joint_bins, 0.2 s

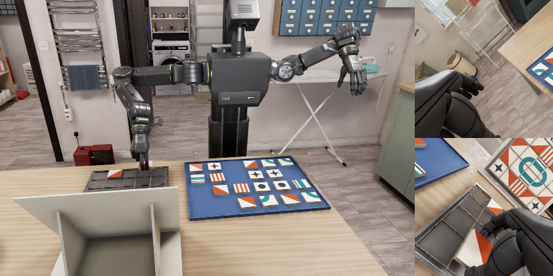R joints 105 102 -120 123 61 -46 31, 408 -416 916, 0 0 -100, 100 1 0, 46, tips 12 9 105, 20 67 105, 5 67 105, -9 35 47, -18 35 43. L joints 9 113 18 123 100 -70 41, 417 323 1187, 0 0 -100, -100 -1 0, 81, tips 13 10 103, 18 -89 104, 3 -90 105, -11 -90 102, -24 -88 86. Torso joints 716. Base. Camera 1355 -296 1475, -89 11 -44, 12 99 0

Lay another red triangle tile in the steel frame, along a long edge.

128 129 127 128 128 129 127 98 128 128 128 128 128 128 128 128 128 128 128 128 128 128 128 128 128 128 128 128 128 128 255 128 128 128 128 128 128 128 128 128 128 128 128 128 128 128 128 128 128 128
